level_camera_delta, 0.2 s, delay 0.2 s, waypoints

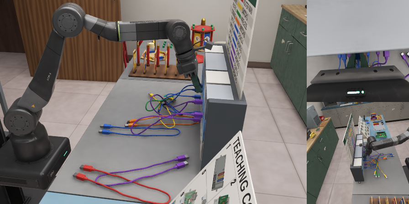R 168 449 926, 38 92 -6, -15 0 -99, 13. Base. Camera 591, 0 48 88, 100 0 0

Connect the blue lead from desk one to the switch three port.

R503500500499500495488 B500500500
